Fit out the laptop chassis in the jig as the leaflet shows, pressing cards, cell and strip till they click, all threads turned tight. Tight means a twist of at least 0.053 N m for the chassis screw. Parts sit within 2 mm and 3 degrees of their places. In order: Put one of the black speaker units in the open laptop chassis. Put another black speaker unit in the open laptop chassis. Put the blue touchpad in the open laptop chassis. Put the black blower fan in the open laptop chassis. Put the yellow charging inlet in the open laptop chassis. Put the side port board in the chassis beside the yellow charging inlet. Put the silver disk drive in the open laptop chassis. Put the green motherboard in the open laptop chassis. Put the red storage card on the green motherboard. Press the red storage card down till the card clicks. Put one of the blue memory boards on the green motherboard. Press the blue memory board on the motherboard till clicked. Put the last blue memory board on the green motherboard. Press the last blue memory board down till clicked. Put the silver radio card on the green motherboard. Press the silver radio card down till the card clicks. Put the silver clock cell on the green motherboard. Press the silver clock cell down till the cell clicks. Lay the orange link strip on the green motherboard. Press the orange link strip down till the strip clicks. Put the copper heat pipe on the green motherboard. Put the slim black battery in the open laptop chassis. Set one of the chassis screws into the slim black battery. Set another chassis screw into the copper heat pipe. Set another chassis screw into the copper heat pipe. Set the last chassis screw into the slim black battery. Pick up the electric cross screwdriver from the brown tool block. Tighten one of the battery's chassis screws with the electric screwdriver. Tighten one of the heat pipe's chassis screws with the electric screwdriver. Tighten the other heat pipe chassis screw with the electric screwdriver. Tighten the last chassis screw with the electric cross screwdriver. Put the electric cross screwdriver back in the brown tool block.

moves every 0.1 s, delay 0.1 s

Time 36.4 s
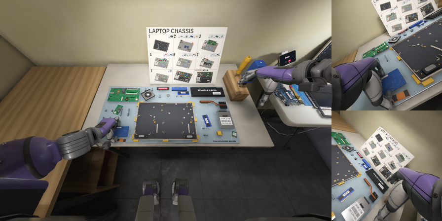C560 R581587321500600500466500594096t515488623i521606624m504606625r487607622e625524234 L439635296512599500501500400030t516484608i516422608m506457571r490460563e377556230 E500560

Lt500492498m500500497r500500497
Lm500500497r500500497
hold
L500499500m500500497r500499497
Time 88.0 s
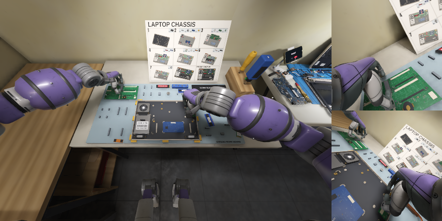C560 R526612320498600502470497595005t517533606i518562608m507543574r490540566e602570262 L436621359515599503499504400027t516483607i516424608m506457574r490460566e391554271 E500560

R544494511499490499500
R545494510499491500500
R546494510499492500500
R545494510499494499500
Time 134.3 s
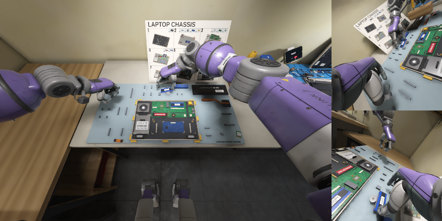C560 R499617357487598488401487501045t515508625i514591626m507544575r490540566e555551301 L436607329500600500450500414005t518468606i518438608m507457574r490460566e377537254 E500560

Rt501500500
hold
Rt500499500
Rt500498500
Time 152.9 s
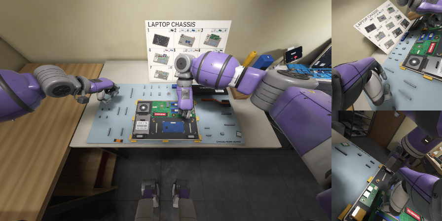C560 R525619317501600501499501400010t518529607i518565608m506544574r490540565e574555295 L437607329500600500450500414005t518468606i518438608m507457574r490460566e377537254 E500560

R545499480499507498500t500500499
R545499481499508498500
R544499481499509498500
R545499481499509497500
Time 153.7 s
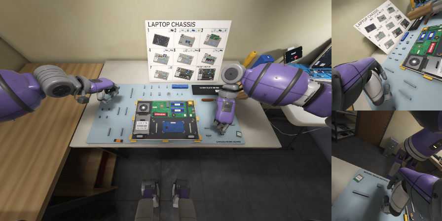C560 R563617300507600499477500403011t517528606i517566608m506544574r490540566e606550273 L437607329500600500450500414005t518468606i518438608m507457574r490460566e377537254 E500560

R545502481499505499500
R534507485
R522512491
R510510496
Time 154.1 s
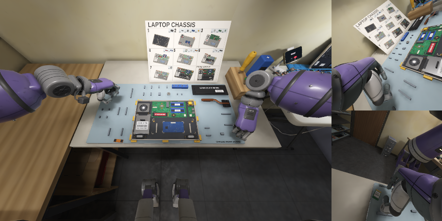C560 R581619292508600498470500405011t517528606i517566608m506544574r490540566e615545261 L437607329500600500450500414005t518468606i518438608m507457574r490460566e377538254 E500560

R503505499
hold
hold
R500508500
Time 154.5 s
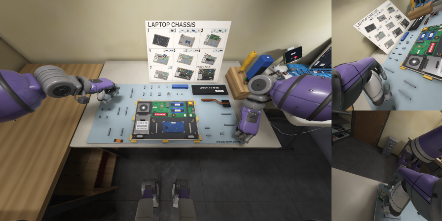C560 R583621291508600497470500405011t517528606i517566608m506544574r490540566e616545260 L436607329500600500450500414005t518468606i518438608m507457574r490460566e377538254 E500560

R500515500
R499516500
R500512500500500499500
R500507500
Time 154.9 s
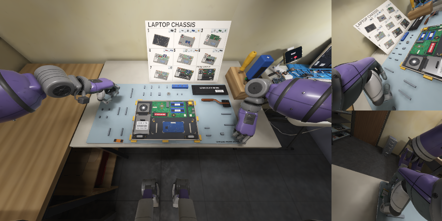C560 R583626291508600497470500405011t517528606i517566608m506544574r490540566e615547261 L437607329500600500450500414005t518468606i518438608m507457574r490460566e377538254 E500560

hold
hold
Rt500505501i500496501
hold
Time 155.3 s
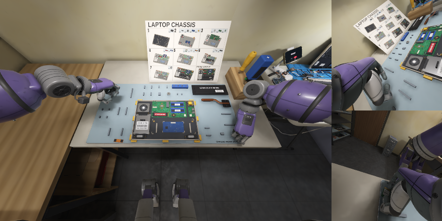C560 R583627291509600497470500405011t517529606i517566607m506544574r490540566e614548261 L437607329500600500450500414005t518468606i518438608m507457574r490460566e377538254 E500560

Ri500496501
Rt500501500i501495500
Rt500497500i501495500
Rt500498500i500497500
Rt500501499i500498499r500500499
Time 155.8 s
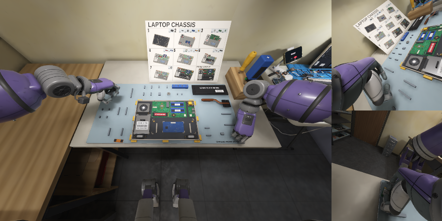C560 R583627291509600497470500405006t518531606i518561608m506544574r490540566e614548261 L437607329500600500450500414005t518468606i518438608m507457574r490460566e377538254 E500560

Rt500504498i500497498m500500497r500500497
Rt500506498i501495498
Ri501494498m500500497r500500497
Rt500505498m500500497r500500497
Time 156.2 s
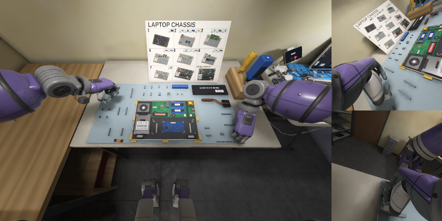C560 R583627291509600497470500405006t518531606i518561607m506544572r490540564e614548261 L437607329500600500450500414005t518468606i518438608m507457574r490460566e377538254 E500560

Rm500500497
Rm500500497r500500497
hold
Ri501493497m500500497r500501497
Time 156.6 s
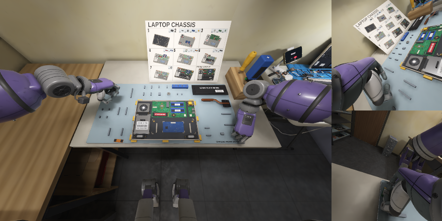C560 R583627291509600497470500405006t518532606i518561608m506544568r490540560e614548261 L437607329500600500450500414005t518468606i518438608m507457574r490460566e377538254 E500560

R500498500
R500490500
R493482503500502500500m500500497r500501498
R480479507500506500500
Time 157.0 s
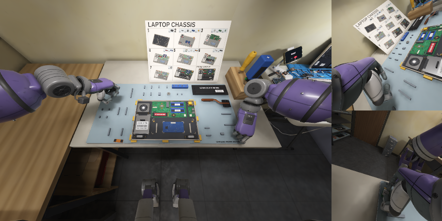C560 R583625291509600497470500405006t518531607i518561608m506544566r490541558e614547261 L437607329500600500450500414005t518468606i518438608m507457574r490460566e377537254 E500560

R467483511500511500500
R459491513500518500500m500501499r500501499e491503515
R457496515500525500500
R460499514500529501500
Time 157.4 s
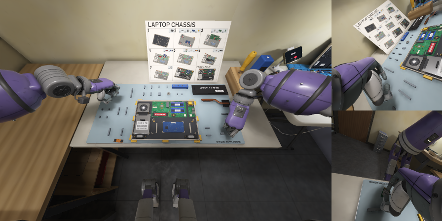C560 R569619296509600496452501412006t518531607i518561608m506544563r490543556e613547265 L436607329500600500450500414005t518468606i518438608m507457574r490460566e377537254 E500560

R462500513500532501500
R466501512500534500500
R467500511500534500500
R468501510500535501500e504500494
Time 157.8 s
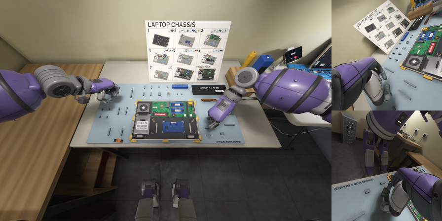C560 R554619301506599492418501443006t518531607i518561608m506545563r490543556e610550267 L436607329500600500450500414005t518468606i518438608m507457574r490460566e377538254 E500560

R469500511501537501500
R470500511501537500500
R471500510501536500500
R470501510501538500500
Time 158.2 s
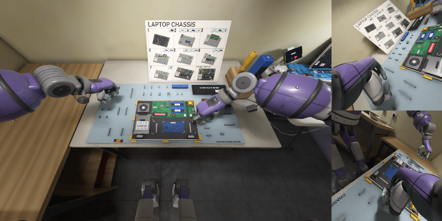C560 R541619306502600490400501491006t518531607i518561608m506545563r490543556e611550265 L437607329500600500450500414005t518468606i518438608m507457574r490460566e377537254 E500560

R471501510501538500500
R471501509501537501500
R469500509500537501500
R469500509500536500500
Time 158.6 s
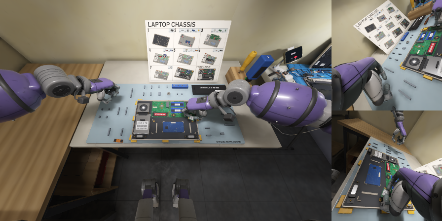C560 R528619310497600490410502543006t518531607i518561608m506545563r490543556e611552264 L436607329500600500450500414005t518468606i518438608m507457574r490460566e377537254 E500560

R468500511501536500500
R468500511502535500500
R467500511502535500500e467535513
R466500512501534500500e459535516
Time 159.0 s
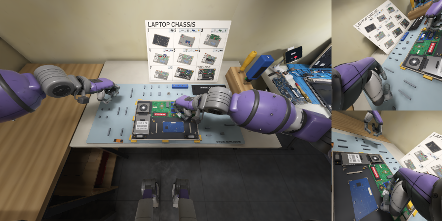C560 R514619314493599493442502582006t518531607i518561608m506545563r490543556e603563268 L436607329500600500450500414005t518468606i518438608m507457574r490460566e377537254 E500560

R464500513501533500500e450535518
R461501514501531499500e442532518
R458502513501527499500e439526517
R456503514501521499500e439520516
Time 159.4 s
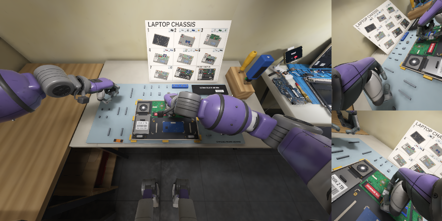C560 R499619320490599497484501599006t518531607i518561608m506545563r490543556e584576275 L437607329500600500450500414005t518468606i518438608m507457574r490460566e377537254 E500560

R464507511501514499500e452513510
R475511508
R487511505501503500500
R495508502
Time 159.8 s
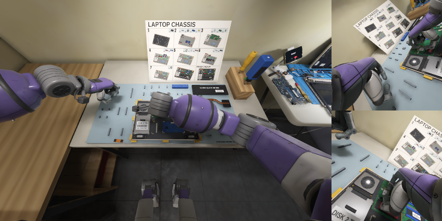C560 R486622324491600499501501600006t518531607i518561608m506545563r490543556e564582279 L437607329500600500450500414005t518468606i518438608m507457574r490460566e378537254 E500560

hold
hold
hold
R501500499499499502500
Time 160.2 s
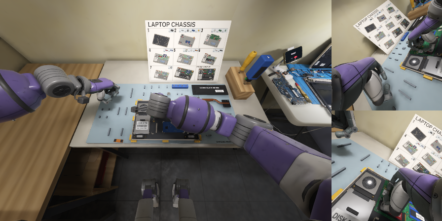C560 R485623324490600500502501600006t518531607i518561608m506545563r490543556e562583279 L437607329500600500450500414005t518468606i518438608m507457574r490460566e377537254 E500560

R502500500499498505500
R503501500499498506500
R502501500499499506500
hold
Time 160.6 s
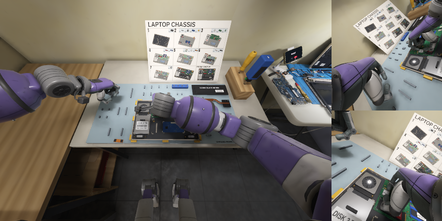C560 R485624324484599498500502600006t518531607i518561608m506545563r490543556e565583278 L437607329500600500450500414005t518468606i518438608m507457574r490460566e377537254 E500560

R500500500499500502500
hold
hold
hold
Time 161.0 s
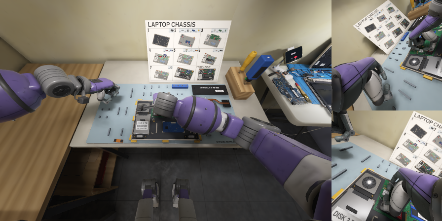C560 R486624324481598497499503600006t518531607i518561608m506545563r490543556e567583277 L437607329500600500450500414005t518468606i518438608m507457574r490460566e377537254 E500560

R500501500
R500502500
R500503500
R500503500
R500502500
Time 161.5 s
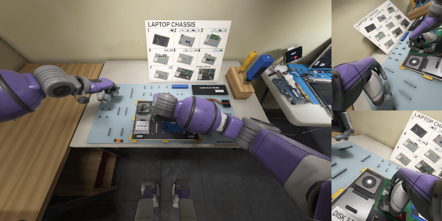C560 R486625324481598497499503600006t518531607i518561608m506545563r490543556e567584277 L436607329500600500450500414005t518468606i518438608m507457574r490460566e377537254 E500560

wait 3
Ri501495498
Rt500502499i500498499
Rt500499500i500501500
Rt500498500
Rt500497500i500502500
Rt500497501i500503500
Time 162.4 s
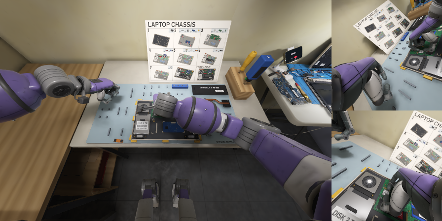C560 R486625324481598497499503600007t518530606i518561607m506545563r490543556e567584277 L437607329500600500450500414005t518468606i518438608m507457574r490460566e377537254 E500560

Rt500497500i499504500
hold
hold
hold
